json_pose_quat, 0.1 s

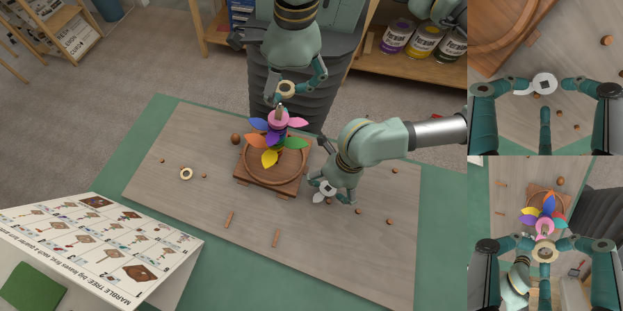R 405 33 328, 0 0 -100, -97 25 0, 36, tips 0 -26 132, 22 13 131, -23 13 132. L 447 207 51, 0 0 -100, -97 23 0, 57, tips 0 36 138, 31 -18 138, -32 -18 138. Base. Camera 734 94 684, -40 -25 -88, -37 92 -10
{"right": {"position": [0.405, 0.033, 0.328], "rotation": [0.000, -0.613, 0.790, -0.001], "gripper": 0.036, "thumb": [0.000, -0.026, 0.132], "index": [0.022, 0.013, 0.131], "middle": [-0.023, 0.013, 0.132]}, "left": {"position": [0.447, 0.207, 0.051], "rotation": [0.000, 0.621, -0.784, -0.001], "gripper": 0.057, "thumb": [0.000, 0.036, 0.138], "index": [0.031, -0.018, 0.138], "middle": [-0.032, -0.018, 0.138]}, "base": [0.000, 0.000, 0.000]}

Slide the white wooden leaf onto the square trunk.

{"right": {"position": [0.406, 0.032, 0.323], "rotation": [0.009, -0.613, 0.790, 0.002], "gripper": 0.021, "thumb": [0.000, -0.019, 0.128], "index": [0.013, 0.008, 0.127], "middle": [-0.015, 0.007, 0.127]}, "left": {"position": [0.447, 0.206, 0.046], "gripper": 0.056}}
